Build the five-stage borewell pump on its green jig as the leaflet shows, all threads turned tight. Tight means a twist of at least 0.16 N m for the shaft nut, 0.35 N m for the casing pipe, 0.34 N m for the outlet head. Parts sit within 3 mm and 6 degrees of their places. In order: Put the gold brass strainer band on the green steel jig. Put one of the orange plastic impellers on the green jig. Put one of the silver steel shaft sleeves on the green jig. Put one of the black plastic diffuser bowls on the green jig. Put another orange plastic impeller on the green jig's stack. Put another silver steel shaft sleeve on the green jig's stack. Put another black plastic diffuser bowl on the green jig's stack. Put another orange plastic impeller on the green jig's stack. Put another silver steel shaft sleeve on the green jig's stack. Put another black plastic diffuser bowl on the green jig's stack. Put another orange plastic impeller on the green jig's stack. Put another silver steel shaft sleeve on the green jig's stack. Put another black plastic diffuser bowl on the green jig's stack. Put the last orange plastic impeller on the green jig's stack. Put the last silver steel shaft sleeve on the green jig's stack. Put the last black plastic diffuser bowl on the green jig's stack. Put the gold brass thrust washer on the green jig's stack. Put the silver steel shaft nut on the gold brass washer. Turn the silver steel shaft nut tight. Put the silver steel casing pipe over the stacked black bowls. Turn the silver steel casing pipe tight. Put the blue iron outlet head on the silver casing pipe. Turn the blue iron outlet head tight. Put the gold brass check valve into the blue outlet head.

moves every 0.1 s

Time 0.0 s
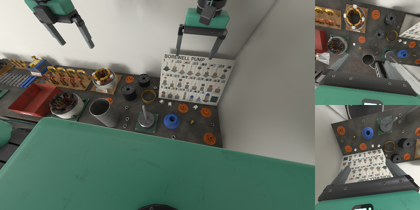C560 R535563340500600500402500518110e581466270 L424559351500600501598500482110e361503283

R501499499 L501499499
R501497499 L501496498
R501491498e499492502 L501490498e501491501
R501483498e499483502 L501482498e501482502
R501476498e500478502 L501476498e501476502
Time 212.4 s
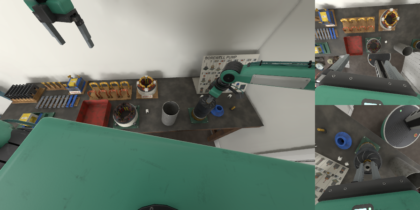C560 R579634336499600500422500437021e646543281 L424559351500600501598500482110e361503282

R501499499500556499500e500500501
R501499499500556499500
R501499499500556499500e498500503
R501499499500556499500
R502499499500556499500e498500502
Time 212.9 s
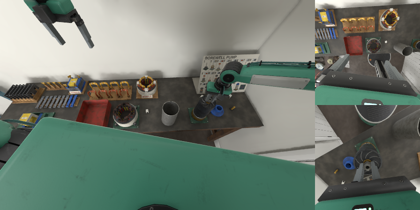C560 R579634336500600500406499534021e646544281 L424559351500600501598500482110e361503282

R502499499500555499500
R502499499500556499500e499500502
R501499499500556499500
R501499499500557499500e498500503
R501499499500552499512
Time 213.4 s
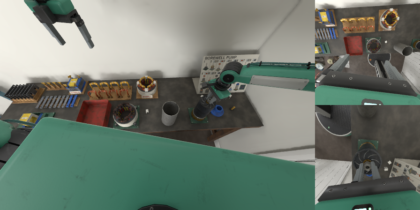C560 R579634336499600500479500598021e646545281 L424559351500600501598500482110e361503283

R501499499500533499500
hold
hold
R500500498500496500500
R500500498500478500500e498497502
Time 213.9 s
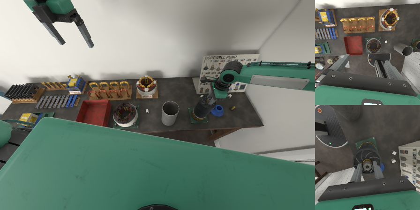C560 R579634336500600500508500600033e646545281 L424559351500600501598500482110e361503282

R500499499500457500500
R500499499500447500500
R501499499499445500500e499499502
R501500499499444501500
R500499499500444501500e498498502
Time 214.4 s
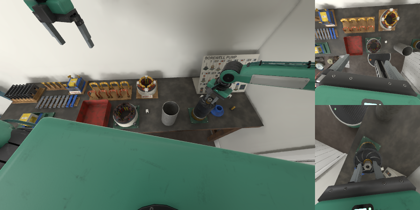C560 R579634336500600500426500567033e646544281 L424559351500600501598500482110e361503282

R500500498500445500500
R500499499500445500500
R500499499499445500500e499499502
R501499499500445500500
R500499499500445500500e500498501
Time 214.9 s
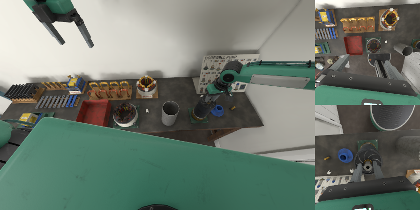C560 R579634336500600500404500474033e646543281 L424558351500600501598500482110e361503282

R500500498500445501500
R500499499500445500500e498498502
R501499499500445500500
R500499499499445500500e499498502
R500499499499445500500
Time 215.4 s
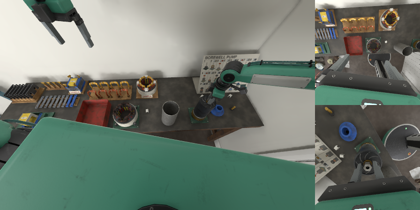C560 R579634336500600500471500404033e646543281 L424558351500600501598500482110e361503282

R500499499500445500500e499498502
R500500499500445501500
R500499499500445501500e499499501
R501500499500445500500
R500499499500445500500e498498502
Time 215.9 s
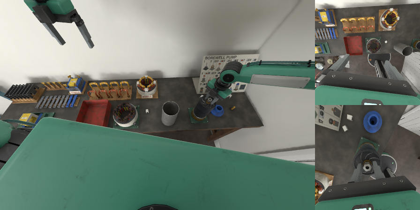C560 R579634336500600500557500418033e645543282 L424559351500600501598500482110e361504282

R500499498500444501500
R500499499500445501500e499498501
R501499499500445500500
R500499499500445500500
R500500499500449500500e500501501
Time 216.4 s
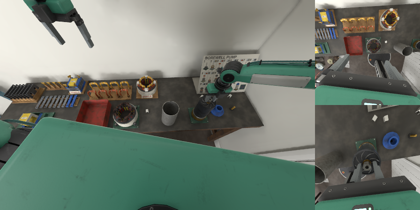C560 R579634336500600500599500515033e645542282 L424558351500600501598500482110e361503282

R500499499500467500500
R500499499500487500500
hold
hold
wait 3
R500498498
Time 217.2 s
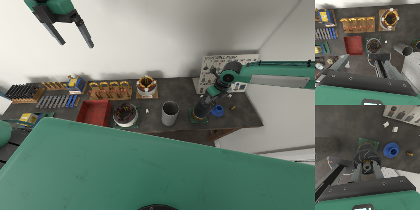C560 R579634336500600500590500543033e645542282 L424559351500600501598500482110e361503282

hold
hold
hold
R500500498500500500478
R500500497500504500500
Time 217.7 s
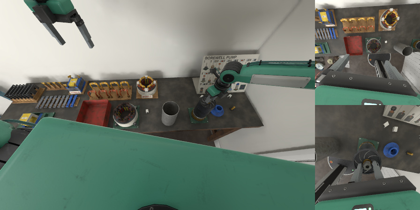C560 R579634336500600500590500543023e645542282 L424559351500600501598500482110e361503282

R500499497500522500500
R500499498500542500500e499500501
R500500498500553500500
R501500498500556500500e498500502
R501500498500556500500
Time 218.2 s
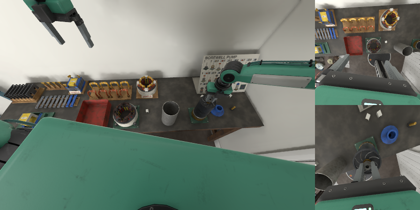C560 R579633335500600500599500483021e645542281 L424558351500600501598500482110e361503282

R501500498500555499500
R501500498500556499500e500501501
R502500498500555499500
R502500497500555499500
R502500497500556499500e499500501
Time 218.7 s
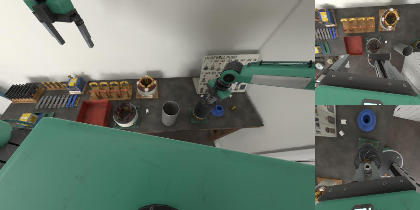C560 R579634336499600500529501404021e646543281 L424559351500600501598500482110e361503282

R502500497500555499500
R502500497500555499500
R502500496499556499500e498501503
R502500496499555499500e499499502
R502500496499555499500e499500502
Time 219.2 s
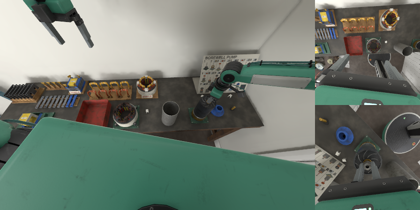C560 R578634336499600501435500424021e646542281 L424558351500600501598500482110e361503282

R502500495499556499500e500502501
R502500495499555499500e500502501
R502500495499555499500e499502502
R501500495499555499500e499502502
R501500495499556500500e500503501
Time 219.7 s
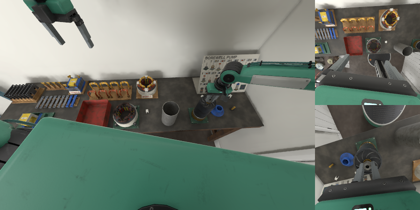C560 R579634336500600501401500516021e646543280 L424559351500600501598500482110e360503282

R501500495499554500500e500502501
R501500495499554499500e499501502
R500500495499555500500e498502502
R500500495499555500500e498502502
R500500495499556500500e500502501
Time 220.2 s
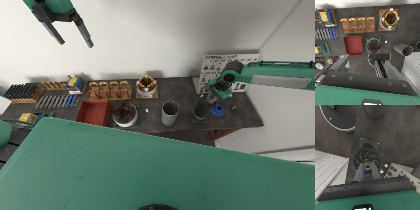C560 R579633336500600501460499592021e646543280 L424558351500600501598500482110e360503282

R500499496500551500512e501503500
R500499496499533500500e500502501
R500499496499512500500
R500499499
R500500500500496500500
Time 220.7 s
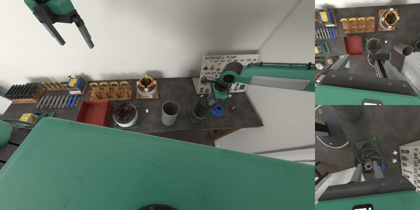C560 R579634335500600500508500600033e646545281 L424559351500600501598500482110e361504283

R500500500500477500500
R500499499500457500500
R500499499500447500500e497498503
R500499499500445501500
R500499499500444501500e498498502
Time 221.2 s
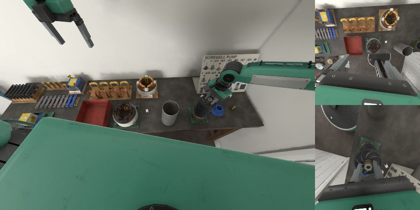C560 R579633335500600500441500581033e646543281 L424558351500600501598500482110e361503282

R500499498500444500500
R500500499500445500500
R500500499500445500500e500499501
R501499499500446500500
R501499499500445500500e498496502
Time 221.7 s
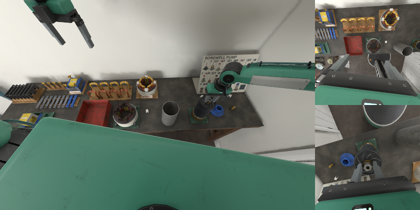C560 R579634335500600500400500494033e646544281 L424559351500600501598500482110e361503282

R500500498499444500500
R500499499499445500500
R500499499500445501500e499500501
R501499499500446501500
R500499499500444500500
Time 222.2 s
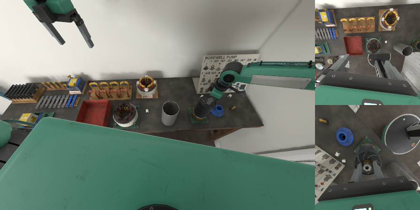C560 R579634335500600500452500412033e646543281 L424559351500600501598500482110e361503282

R500499499500444500500e499499502
R500499499500444500500
R500499499500445500500e498498502
R500500498500445500500
R500499499500445501500e499498501
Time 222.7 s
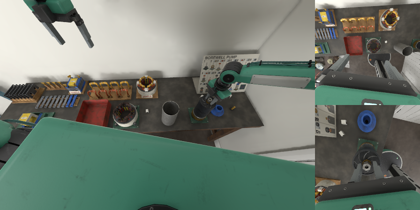C560 R579634335500600500549500413033e645542281 L424558351500600501598500482110e361503282

R501499499499445501500
R501499499500445500500
R500500499500445500500e500500501
R500499499500444501500
R500499499500444501500e498498502
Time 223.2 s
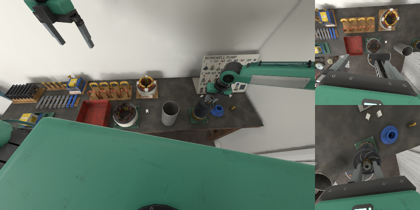C560 R579634335500600500600500495033e645543281 L424559351500600501598500482110e361503282

R500500499500448500500
R500499499500467500500
R500499499500488500500
hold
hold
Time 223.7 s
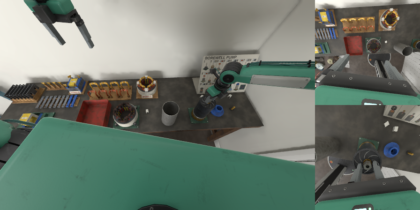C560 R579634335500600500590500543033e645542282 L424559351500600501598500482110e361503282

R501499498500500500478
hold
hold
hold
R500500498500512500500
